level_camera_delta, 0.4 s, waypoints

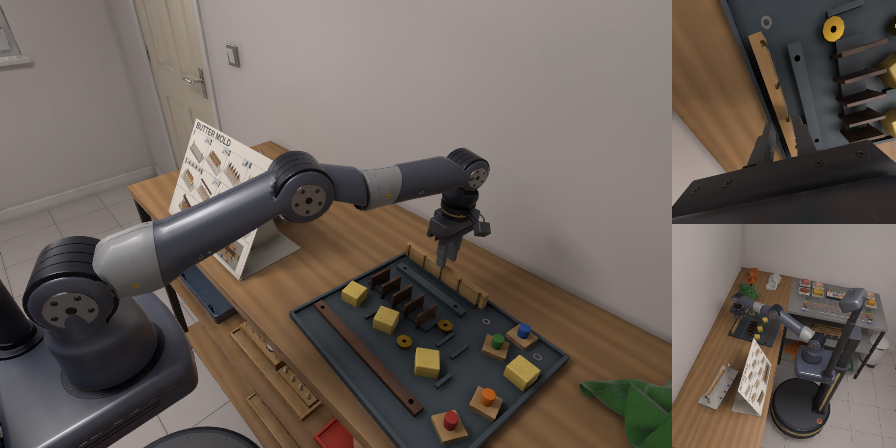R 250 564 677, 0 100 0, -81 -1 -59, 27. Base. Camera 649, 0 57 82, 100 0 0

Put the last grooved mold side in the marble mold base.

R500532501500500499500 B500500500
